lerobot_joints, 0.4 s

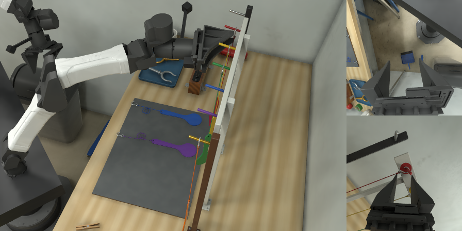R joints -15 39 48 -4 118 111, 693 -511 488, 73 -68 11, -36 -24 90, 36. L joints 35 8 117 42 71 75, 279 34 111, -1 -38 -92, -62 73 -30, 75. Camera 136 -1046 1080, 37 51 -78, 84 -54 4
{"right_j1.pos": -14.6, "right_j2.pos": 38.8, "right_j3.pos": 47.8, "right_j4.pos": -3.9, "right_j5.pos": 118.3, "right_j6.pos": 111.5, "right_grip.pos": 48, "left_j1.pos": 34.6, "left_j2.pos": 8.2, "left_j3.pos": 116.9, "left_j4.pos": 42.0, "left_j5.pos": 71.4, "left_j6.pos": 74.9, "left_grip.pos": 100}

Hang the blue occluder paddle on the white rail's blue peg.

{"right_j1.pos": -14.5, "right_j2.pos": 36.9, "right_j3.pos": 51.9, "right_j4.pos": -5.7, "right_j5.pos": 118.6, "right_j6.pos": 111.5, "right_grip.pos": 48, "left_j1.pos": 34.6, "left_j2.pos": 8.2, "left_j3.pos": 116.9, "left_j4.pos": 42.0, "left_j5.pos": 71.4, "left_j6.pos": 74.9, "left_grip.pos": 100}
